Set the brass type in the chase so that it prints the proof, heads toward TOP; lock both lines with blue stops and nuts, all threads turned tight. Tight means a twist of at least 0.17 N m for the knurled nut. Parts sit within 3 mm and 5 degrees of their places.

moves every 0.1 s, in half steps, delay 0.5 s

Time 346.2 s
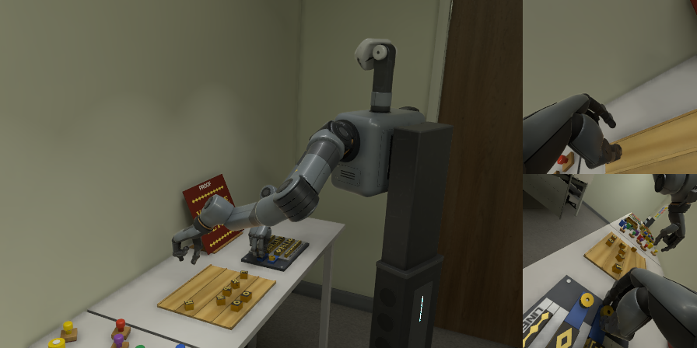C516 R502695664501600500453501412016t516527623i525559624m506561624r486543556e571589710 L441674601497600502597503478016t516476623i525432625m506456575r487460566e521597529

hold
R497504500497544500500t501511497i500497499m500497499
R497504503495590503500i500496499
R497502503496610505500t501512497
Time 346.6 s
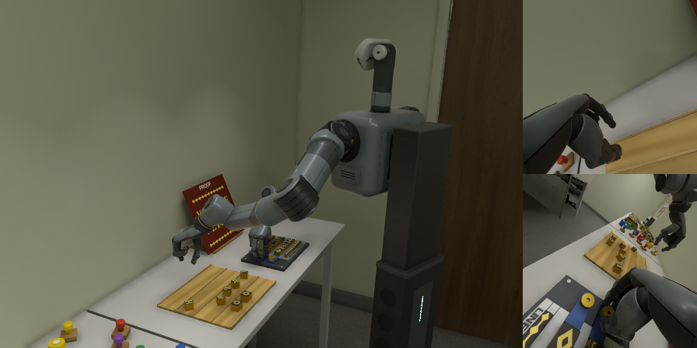C516 R502696664501600500453501412016t516527623i524558624m506561623r486543556e571590710 L441674602497600501597503478016t516476623i525432625m506456575r487460566e521597529

R497502503500612503500
R499502502503612500500m500496499e514534499
R497502503503612500500e503544481
R499502502503612500500e494554464
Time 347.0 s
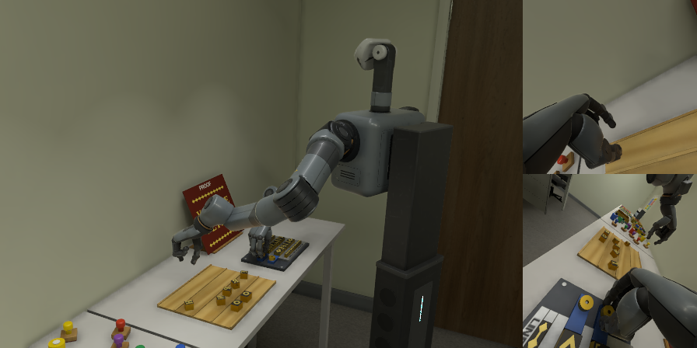C516 R502696664501600499435500424015t516528623i525558624m506561624r486543556e573590712 L441674601497600502597503478016t516476623i525432625m506456575r487460566e521597529

R499502502503612500500
R500502500503612500500e485564427
R498502499503612500500t502508498i500497499m500496498e491574411
R500502497503612500500t501502500i500499500m500499500e501584393
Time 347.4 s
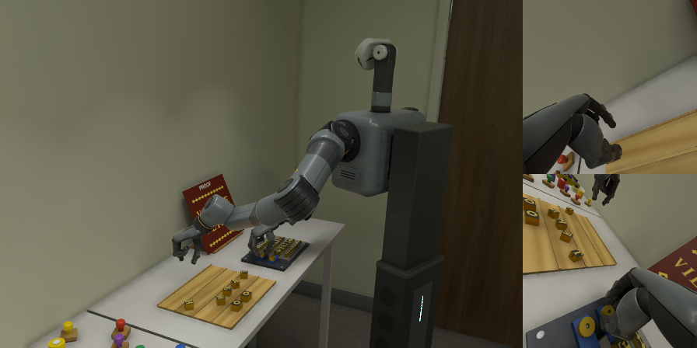C516 R502696664499600499400499496015t516529623i525559624m506562624r486543556e579594717 L441674601497600502597503478016t516476623i525432625m506456575r487460566e521597529

R501502498504606498500t500499500i500501500m500501500
R504502498504570498500t500498500i500501500m500501500e483522423
R503502497503528500500t500498500i500502500m500501500
R503502500500508500500t500497500i500502500m500501500
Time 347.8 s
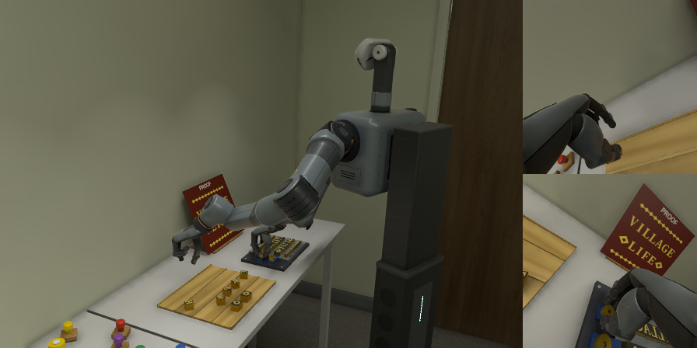C516 R501696665500600500429500570015t515529623i525559624m506562625r486543556e578607707 L441674601497600501597503478016t516476623i525432625m506456575r487460566e521596529

R504500498500502500500t500496500i500504500m500503500
Rt500498500m500503499
Rt501500500i500503499
R500500500500492500500t500501500m500501500
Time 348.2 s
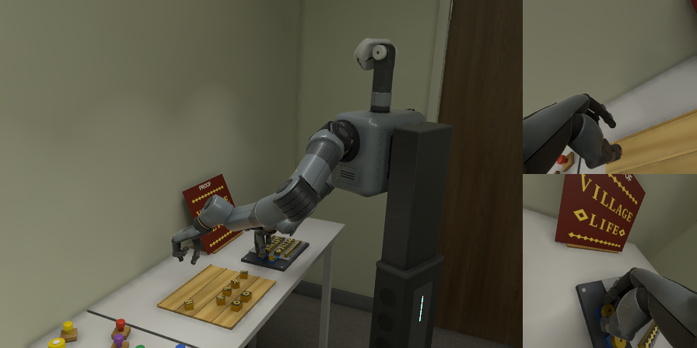C516 R501697665501600502483498598019t515528623i525561625m506564625r486543556e576618687 L441675601497600502597503478016t516476623i525432625m506456575r487460566e521597529

R500498500499452502500
R502498501497410500500i500499500e542500587
R505498504498390499500i500501501m500501500r500499502e553494599
R503498503497388500500t501500501i500503501r500498506
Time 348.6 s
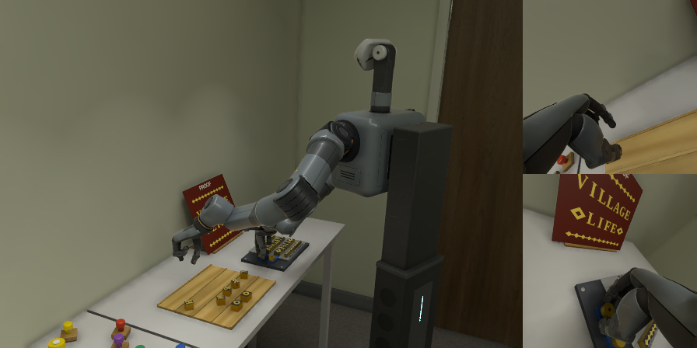C516 R501697665501600502484498599025t515524623i525565625m506567624r486543556e576618686 L441674601497600501597503478016t516476623i525432625m506456575r487460566e521597529

R502500501497388500500r500498507e526444590
R500500500497388500500t501499500r500498507
R500500500497388500500r500499505e502428559
R502500501497388500500
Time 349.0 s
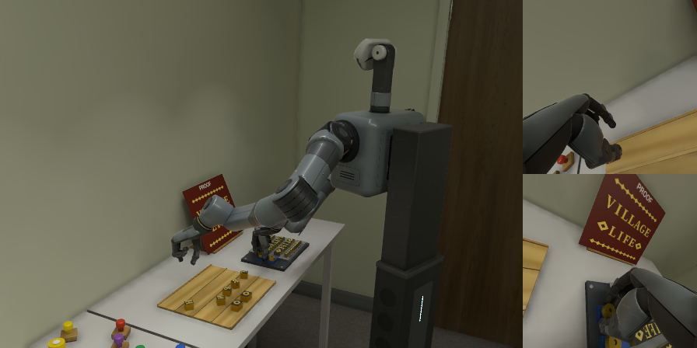C516 R501696664501600501443499582025t515525623i525566624m506568625r486543556e579618696 L441675601497600502597503478016t516476623i525432625m506456575r487460566e521597529

R500498503496388499500t501500500r500500502
R499498502496388499500t501502501i500497500m500497500
R497496500497388500500t501504501i499495500m500495500
R497496500497396500500t500505500i499495500m500495500e439468441
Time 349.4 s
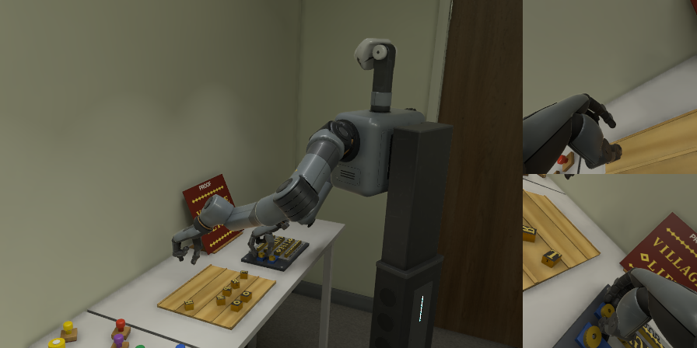C516 R502696664499600500401499514028t516525624i525569625m506569625r487540564e586609714 L441675601497600501597503478016t516476623i525432625m506456575r487460566e521596529

R499498502498432499500t500501500i500495500m500495500
R502500501498478499500t500505498i500499499m500499499
R499500502500540500500t500509498i500498499m500498499r500500498
R499500502500590500500t500513497i500497499m500497498r500500497
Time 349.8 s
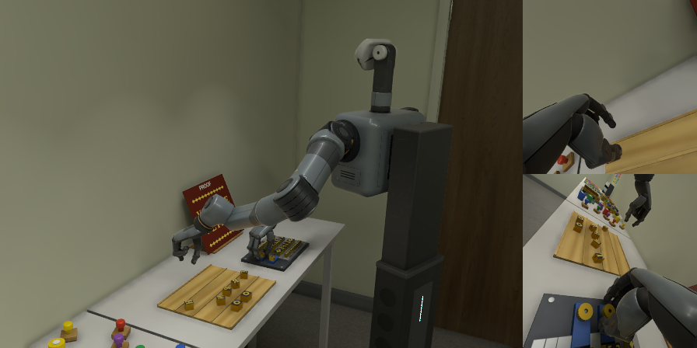C516 R502697664499600498423498436026t517525624i525567625m506568625r487540566e578592717 L441674602497600501597503478016t516476623i525432625m506456575r487460566e521597529

R501500498500610500500i500497499
R501500496500612500500t502512497i500495499m500497499r500500497e562570531
R500498497503612500500i500494498m500497499r500500497
R498498496503612500500t504511497
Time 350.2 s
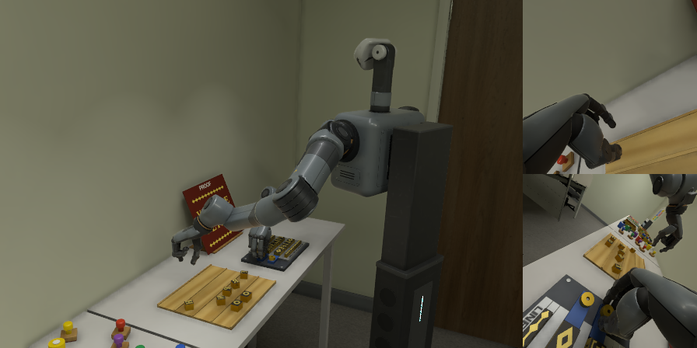C516 R502696665500600497449498414019t518527624i525563624m506563624r487540567e570588709 L441675601497600501597503478016t516476623i525432625m506456575r487460566e521596529

R498498496502612501500r500500497e512578455
R498498496503612503500
R498498496504612501500e483566415
R498498496503612500500t503508498i500495499m500498499r500500498
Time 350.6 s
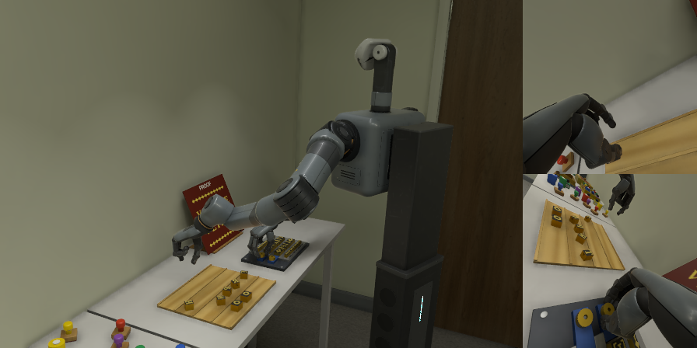C516 R502697665500600498403499475016t515530623i525563624m506561623r487540563e582596719 L441674602497600501597503478016t516476623i525432625m506456575r487460566e521597529

R497498495503612500500t501503500i500498500m500499500r500501500e470544386
R497498495503606500500t500499500i500501500m500501500r500500501e462520387
R498498496503568500500t500499500m500501500
R500498497503522500500t500498500i500502500m500502500e484492479
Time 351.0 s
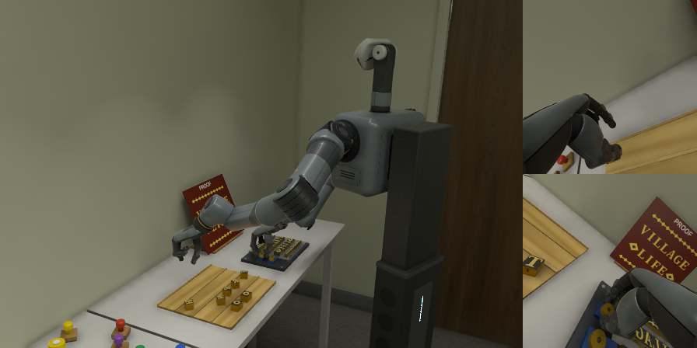C516 R502697665499600500416500555015t516530623i525563624m506561623r487540560e586613711 L441674601497600501597503478016t516476623i525432625m506456575r487460566e521596529

R501498498500460500500t500497500i500502500
R500496500499410502500t500497500i500503500m500502499
R502498501497390500500
R502498501497388500500i500501500
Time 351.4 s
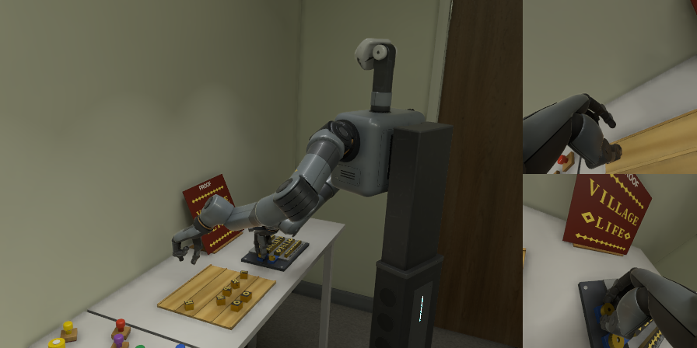C516 R501697665501600501478499597018t516529623i525564625m506563624r487541560e580622689 L441674601497600501597503478016t516476623i525432625m506456575r487460566e521596529

R502500501497390500500m500501500r500500501e519438589
R502500501497390500500t501499500i500501500m500502501r500500504
R500500503497388500500m500502501r500500505e505432556
R499500502497388500500m500502501r500500505
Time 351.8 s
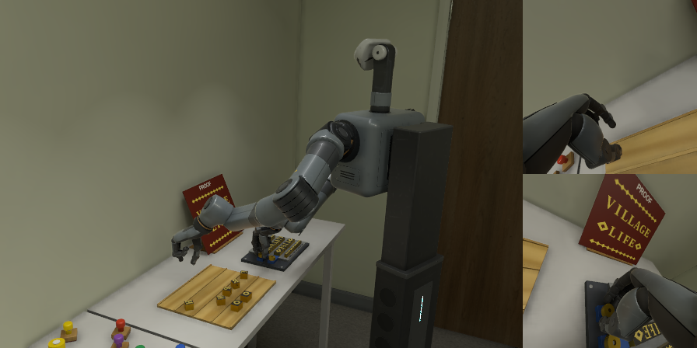C516 R501696665500600502443499582024t516526623i525567624m506566624r487540560e580619696 L441674601497600502597503478016t516476623i525432625m506456575r487460566e521597529

R499500502497390500500
R499500502496390499500t500503500i500498500m500498500r500500502
R497498500496388499500t500505500i500496500m500496500
R494496500497396500500i500496500m500495500e438468440
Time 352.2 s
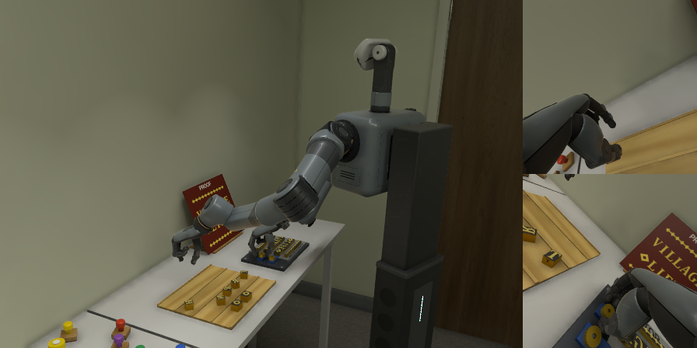C516 R502696664499600500401499513026t516525623i525568624m506567624r487540562e585607715 L441675601497600502597503478016t516476623i525432625m506456575r487460566e521597529

R494496500498434499500t500504500i500495500m500496500
R496500502500480500500t500502500i500500499m500501500e493510486
R497502500500540500500t500506498i500499499m500500499r500500498
R496500499500590500500t500510497i500498499m500498499r500500497
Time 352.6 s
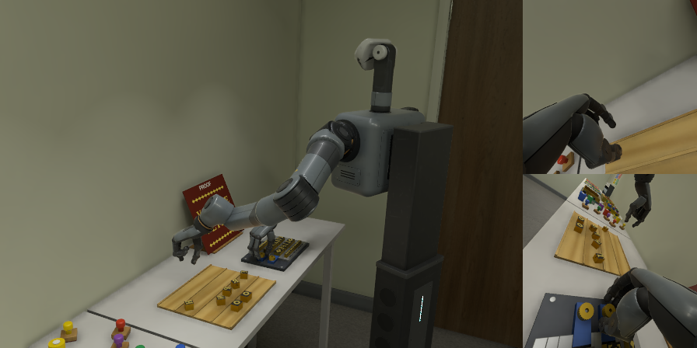C516 R503696664499600498423498436025t517526623i525568625m506567624r487540566e579592717 L441674602497600501597503478016t516476623i525432625m506456575r487460566e521597529

R497500497500612500500t501511497i500497500m500496499
R498498496502614501500i500497500m500496499r500500497
R497498497503614500500t502510497i500496499r500500497e544574503
R497498497503614500500t502510498m500496499e522572477
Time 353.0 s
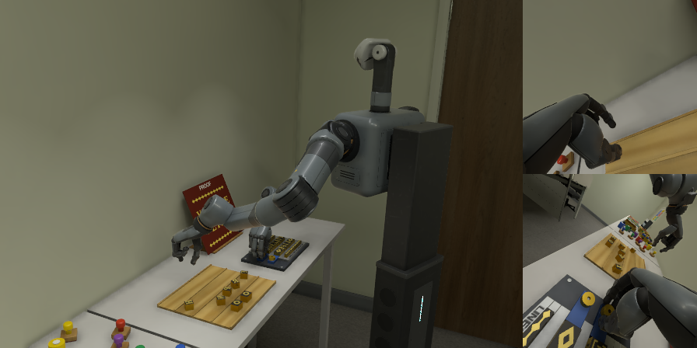C516 R502696665500600497450498414020t518527624i525564624m506564624r487540567e571589710 L441675601497600502597503478016t516476623i525432625m506456575r487460566e521597529

R497498497502614501500i500495499r500500497e506572455
R497498497502614501500
R497498497503614500500t502511497r500500497e483566418
R497498497504614501500t502508498i500496499m500497499
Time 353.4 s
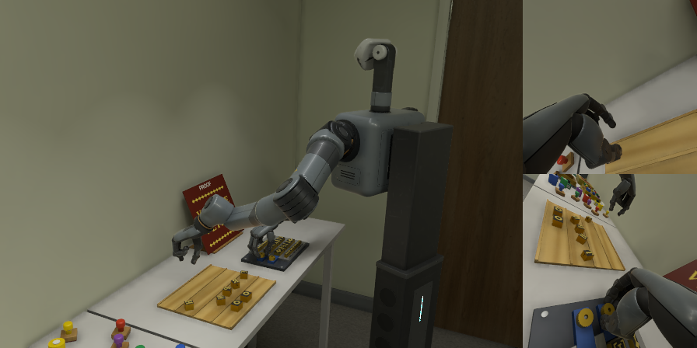C516 R502696665499600498403499475016t516531623i525563624m506563624r487540563e582596719 L441674602497600501597503478016t516476623i525432625m506456575r487460566e521597529

R497498497506614500500t501503500i500499500m500499500r500500501e472546387
R498498496503606500500t500499500i500501500m500501500
R500498497503570500500t500499500i500502500m500501500e476510423
R503498497501522498500t500498500i500502500m500501500
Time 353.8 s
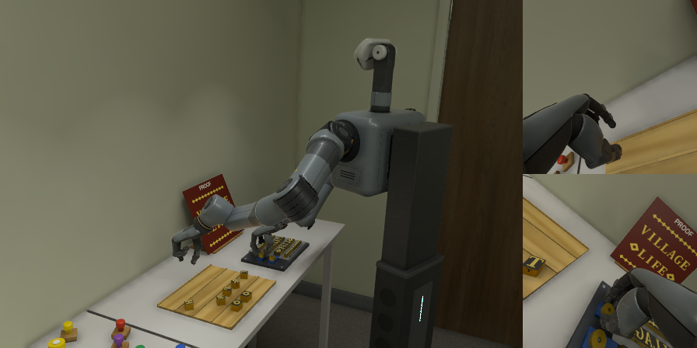C516 R502697665500600499416500554015t516530623i525563624m506562624r487540560e585611711 L441674601497600501597503478016t516476623i525432625m506456575r487460566e521596529

R503498500500460500500t500497500i500502500m500501499e504484545
R502496501499412502500t500496500i500503500m500502499e511462598
R503498503499392502500e514444611
R502500501498390499500i500501500
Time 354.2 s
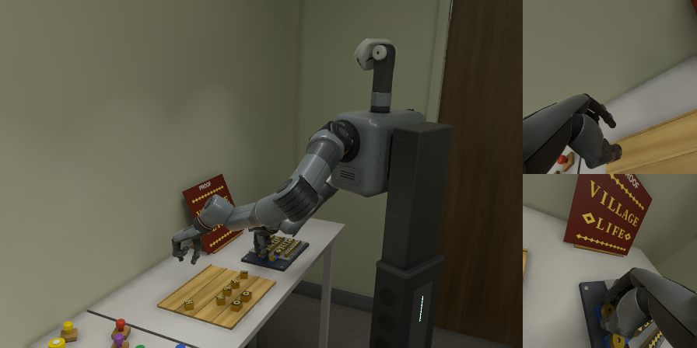C516 R501697665501600501477499597018t516530623i525564625m506565625r487540560e580621689 L441674601497600501597503478016t516476623i525432625m506456575r487460566e521597529

R500500503498388499500t501499500i500501500m500502500r500500503e517436585
R499500502496388499500r500500505
R502500501496390499500i500501500r500500505e505432554
R502500501497390500500i500501500
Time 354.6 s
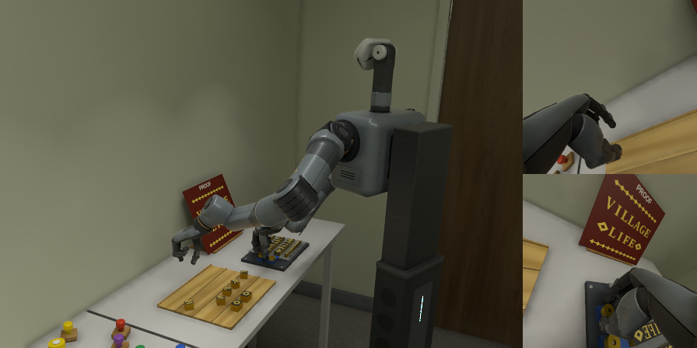C516 R501696664500600502443499582024t515526623i525567625m506567624r487540560e579617696 L441674601497600501597503478016t516476623i525432625m506456575r487460566e521596529

R499498502497390500500r500500502
R497498500496388499500
R496498502496388499500
R494498500497398500500e452486449
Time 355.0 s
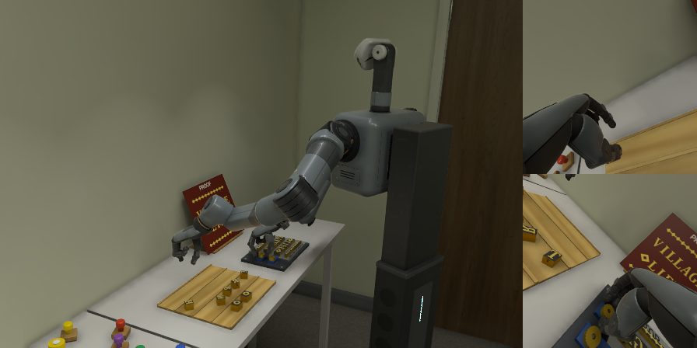C516 R502696665499600500401499513027t516525623i525568625m506569624r487540564e583604714 L441675601497600502597503478016t516476623i525432625m506456575r487460566e521596529

R496496499497436500500
R500498500498476499500
hold
hold
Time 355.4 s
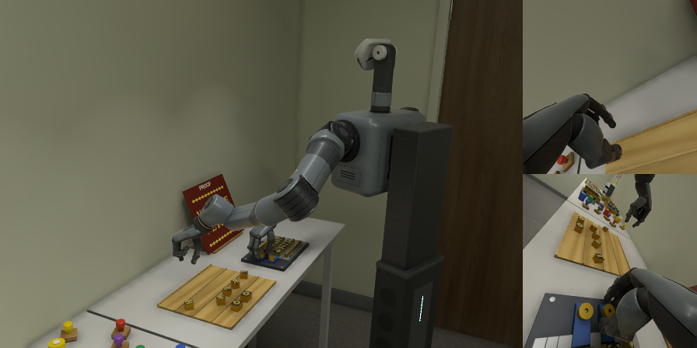C516 R503696665500600498423499436027t516525623i526569625m506569624r487540566e578591717 L441674602497600501597503478016t516476623i525432625m506456575r487460566e521597529

R496500502t500502500i500497500m500498500
Rt500505500i500495500m500496500
R497500500500498500500
R500500500502506501500t500504500i500495500m500496500
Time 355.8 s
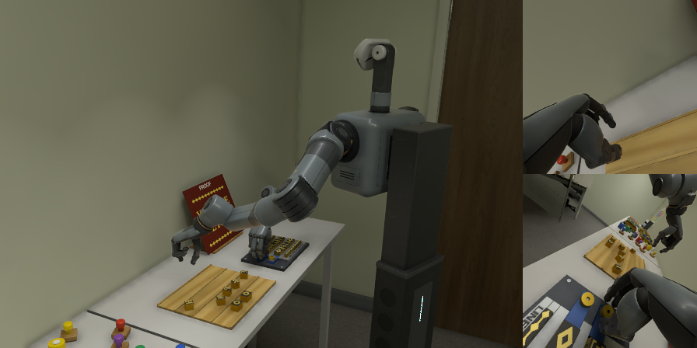C516 R502696665501600497454497411027t516525623i526569625m506569624r487540567e571589710 L441675601497600501597503478016t516476623i525432625m506456575r487460566e521597529

R500502500502546501500t500499500m500496501
R500500500500590500500t501503499i500499499m500501500
R501500498500610500500t501508498i500498499m500499499r500500498
R501500498502614501500t502513497i500496499m500498498r500500497
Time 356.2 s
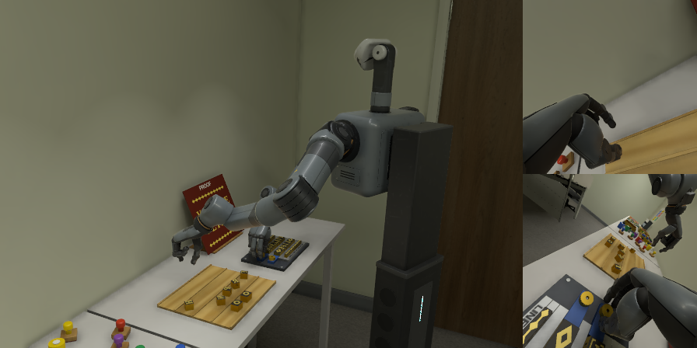C516 R502696665501600497453497412022t516527623i525566625m506566624r487540567e571589710 L441675601497600502597503478016t516476623i525432625m506456575r487460566e521597529

R501498498502612501500i500496499e540568505
R498498499502612501500i500495499m500497499r500500497
R497498497503612500500i499493498r500500497e505570457
R497498497503612500500t502511497
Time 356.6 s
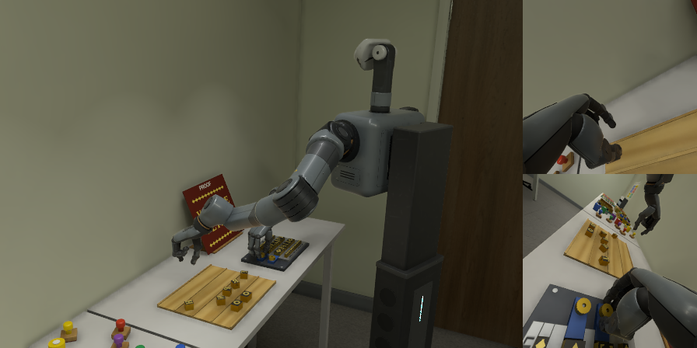C516 R502696665500600497421498439020t516527624i525563624m506564624r487540567e575590715 L441675601497600502597503478016t516476623i525432625m506456575r487460566e521597529

R497498497504612501500r500500497e482562419
R497498497504612501500t502509498i500496499
R497498497503612500500t501503500i500499500m500499500r500500501
R497498497503606500500t501499500i500501500m500501500
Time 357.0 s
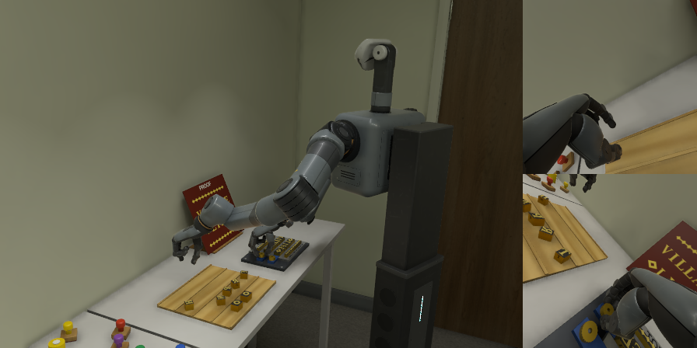C516 R502696665499600499402499518016t516530623i525562624m506562623r487540563e584603717 L441674601497600501597503478016t516476623i525432625m506456575r487460566e521597529

R500498497503568500500t501499500i500502500m500501500e478510424
R503498497503520500500t501498500i500502500m500502500
R500498500500460500500t500497500i500502500m500501499
R502496501499410502500t500497500i500503500m500502499e521474596
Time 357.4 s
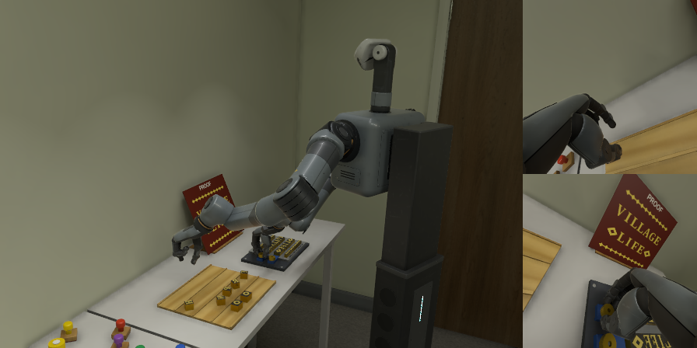C516 R501697665500600501446499584016t514530623i525562624m506562623r487540560e581617701 L441674601497600501597503478016t516476623i525432625m506456575r487460566e521596529

R503496503499390502500i500502500
R503500503498388499500i500502500e522446602
R502502501498388499500t501499500i500502500m500501501r500500502
R500500500497388500500m500502501r500500504e514432574
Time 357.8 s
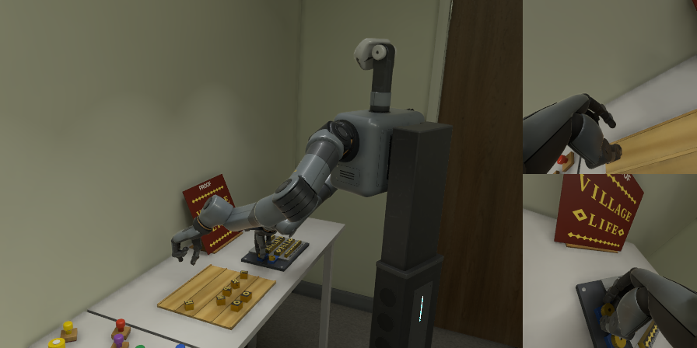C516 R501696664501600502478498598021t515528623i525565625m506565624r487540562e578621686 L441675601498600502597503478016t516476623i525432625m506456575r487460566e521596529

R500500500497390500500t501499500m500502501
R500500503497390500500t501499500r500500503
R500500503497388500500
R499498504497388500500t501503500i500497500m500498501
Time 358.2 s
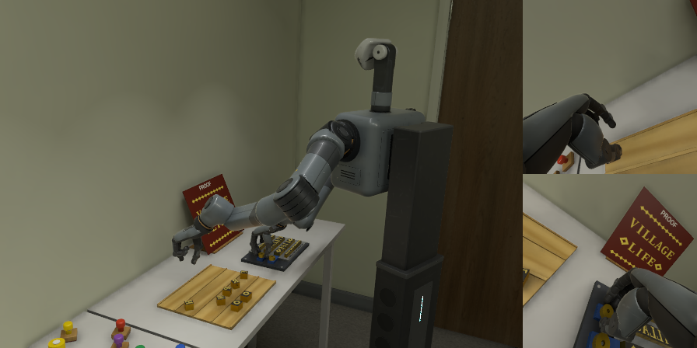C516 R502696665499600501415499553025t515526623i525567625m506567623r487540562e582613707 L441674602497600501597503478016t516476623i525432625m506456575r487460566e521596529

R496498502498388499500t500505500i500495500m500496500
R496496502498396499500m500496500e440472444
R497496500498432499500t500504500i500495500m500495500
R499500502498480499500t500502500i500499500m500499500
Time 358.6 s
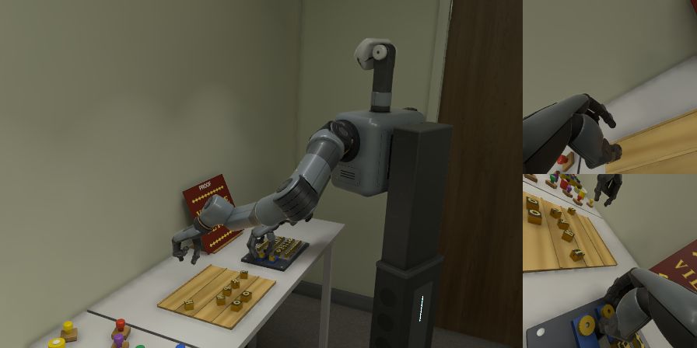C516 R502696665498600499404498474027t516525623i525569625m506569624r487540566e584599718 L441674601497600501597503478016t516476623i525432625m506456575r487460566e521596529

R498502499498542499500t501505499i500498499m500499499r500500498
R498502499500590500500t501510497i500497498m500498498r500500497
R501500498500610500500t501511497i500496498m500497498
R500500497502614501500t502511497i500495499m500496499r500500497
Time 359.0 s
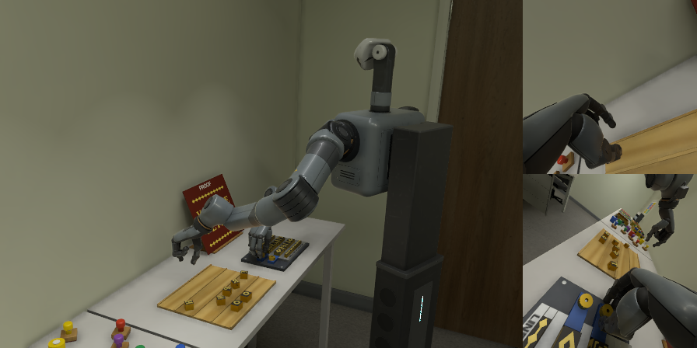C516 R502696665499600497449497414021t517527624i525564625m506565624r487540566e573588712 L441675601497600501597503478016t516476623i525432625m506456575r487460566e521596529

R498498496502612501500r500500497e544574503
R498498496502612501500
R498498496502612501500i499493499r500500497e504572454
R498498496503612500500
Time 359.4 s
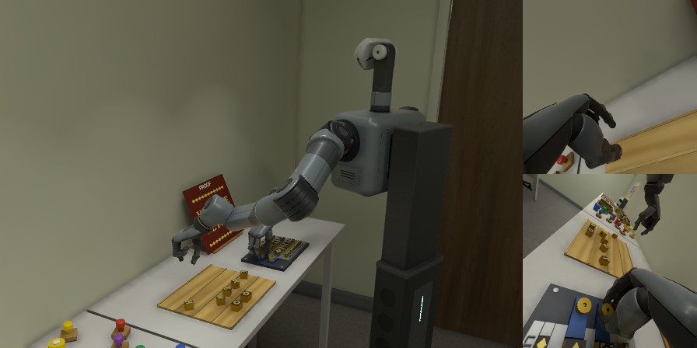C516 R502696665499600497421498439017t516529623i525563624m506563623r487540564e576590715 L441674602497600501597503478016t516476623i525432625m506456575r487460566e521596529

R495498496503612500500r500501497e481566416
R497498495503614500500t503508498i500495498
R497498495503614500500t501503500i500499500m500499500r500500501e472546387
R497498495503606500500t501500500i500501500m500501500e465522390
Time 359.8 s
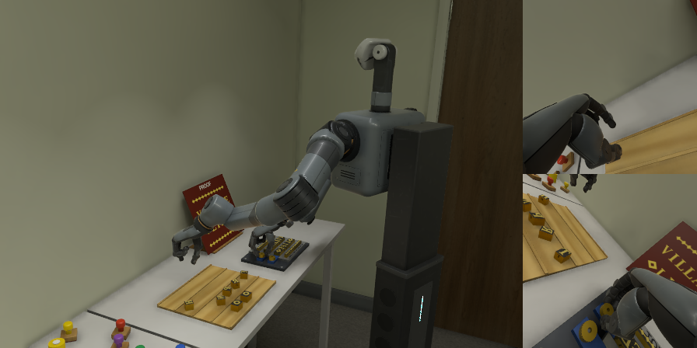C516 R502696665499600499401499517016t515530623i525563624m506561623r487540561e585604717 L441674601497600501597503478016t516476623i525432625m506456575r487460566e521596529

R498498496503568500500t500499500i500502500m500502500
R498498496503520500500t501498500i500502500m500502500
R498498499500460500500t500497500i500502500m500501500e507488542
R502496501499412502500t500497500i500503500m500502499
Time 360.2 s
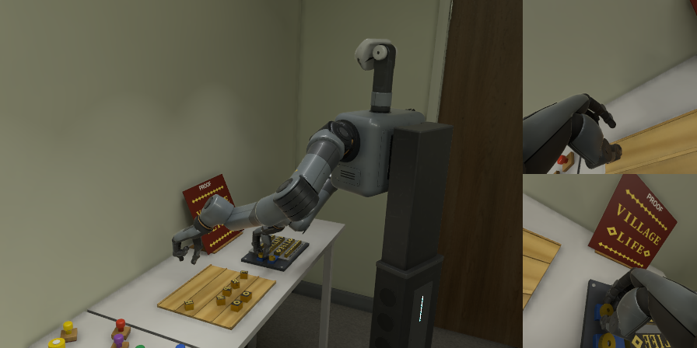C516 R502697665500600500446500584016t515529623i525562625m506561623r487541558e583618701 L441674602497600501597503478016t516476623i525432625m506456575r487460566e521597529

R503498503499390502500e524456611
R503500503497388500500
R500500503498388499500t501500500i500503500r500500502e518436588
R499500502498388499500t501500500i500502500m500502501r500500504
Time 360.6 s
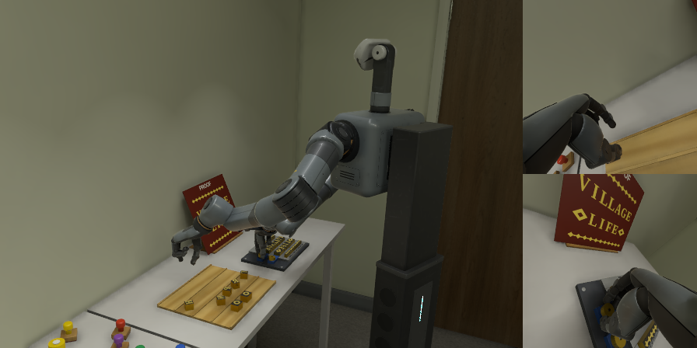C516 R501696664501600502478499598021t515528623i525565625m506565624r487540560e578621686 L441675601497600502597503478016t516476623i525432625m506456575r487460566e521597529

R502500501497388500500t501499500r500500505e503430555
R502500501497390500500r500500504
R500498503497390500500m500501501r500500503
R497498503496388499500t501502501i500496500m500498501
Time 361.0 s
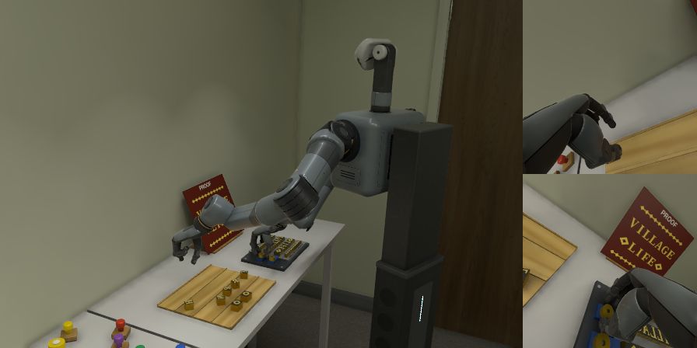C516 R502696665499600501415499553025t515525623i525567625m506566623r487540560e583613707 L441674601497600501597503478016t516476623i525432625m506456575r487460566e521596529

R496498502497388500500t501504501i499494500m500496501
R496498502497396500500i499494500m500495500e446476447
R497498500498434499500t500506500i500495500m500495500
R497500500498480499500t500504499i500498499m500498499
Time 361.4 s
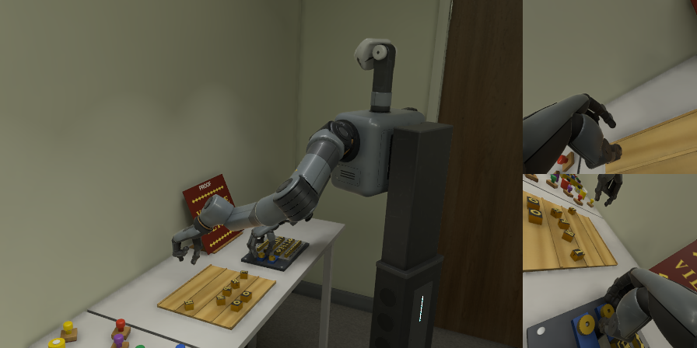C516 R502696665499600499404499473027t516525623i526569625m506568624r487540565e583599718 L441674601497600501597503478016t516476623i525432625m506456575r487460566e521596529

R497502500500540500500t500508498i500497499m500498499r500500498
R497502500500590500500t501512496i500496498m500497498r500500497
R498500499500612500500
R500500497502614501500t502512497i500494499m500495499r500500497e555560528
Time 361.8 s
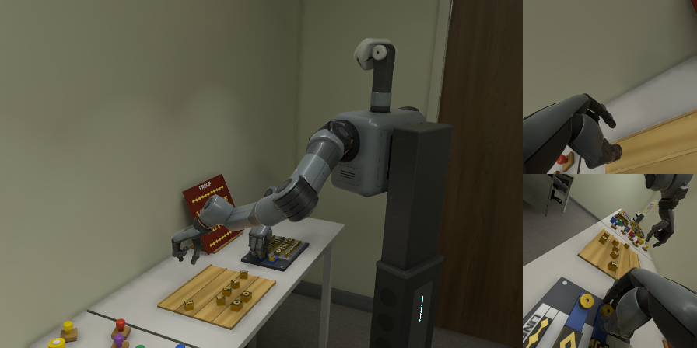C516 R502696665499600497449497414020t517527624i525564625m506564625r487540566e573589712 L441675601497600501597503478016t516476623i525432625m506456575r487460566e521596529

R498498499503612500500m500495498r500500497
R497498497502612501500i499493498
R498500499502614501500r500500497
R498498499503614500500t503512497e494572435
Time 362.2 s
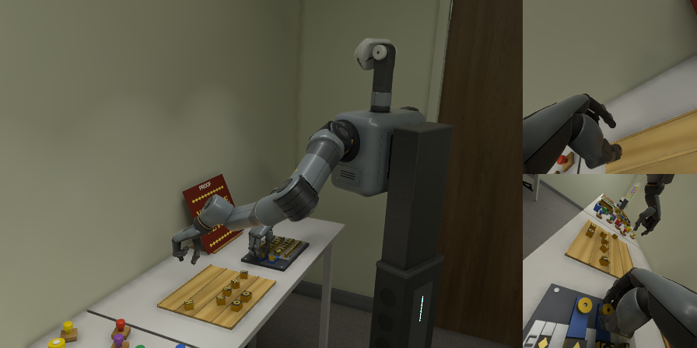C516 R502696665499600497421498439016t516529623i525562624m506562624r487540564e576590715 L441674601497600501597503478016t516476623i525432625m506456575r487460566e521596529

R498498499503614500500i500495498r500501497
R497498497503612500500t502509498i500496499m500497499r500500498e476556401
R498498496503612500500t501503500i500499500m500499500r500500501
R498498496504606501500t500499500i500501500m500501500e466524388
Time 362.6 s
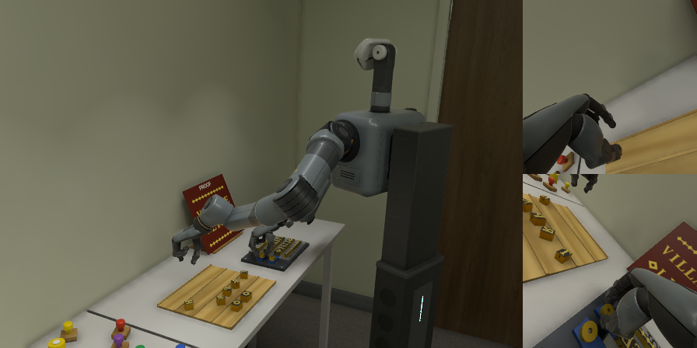C516 R502696665499600499401499517015t516530623i525561625m506562624r487540561e585604717 L441674601497600501597503478016t516476623i525432625m506456575r487460566e521596529

R500498497503570500500i500501500m500501500
R501498498503522500500t500498500i500502500m500501500
R500496500500460500500t500497500i500502500m500501499e507490545
R502496501499412502500t500496500i500504500m500503499
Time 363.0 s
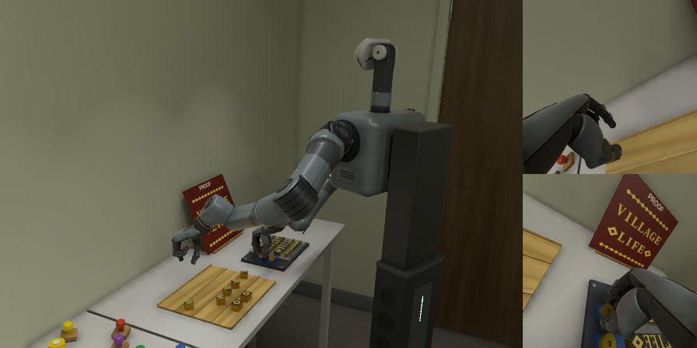C516 R501697665500600500446500584016t516530623i525562624m506562624r487541558e583618701 L441674601497600501597503478016t516476623i525432625m506456575r487460566e521596529

R503498503499390502500t500496500e524456611
R503500503498388499500i500503500r500500501
R502500501498390499500t501499500i500502500r500500504e518436588
R500500500497396500500m500501501r500500505
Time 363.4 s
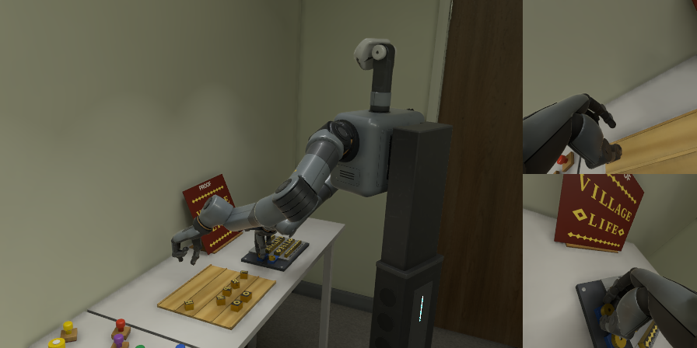C516 R501697665501600502478499598020t516528624i525564625m506565625r487541560e578621686 L441675601498600502597503478016t516476623i525432625m506456575r487460566e521596529

R502498501497434500500r500500505
hold
hold
R499500502500500500500r500500501
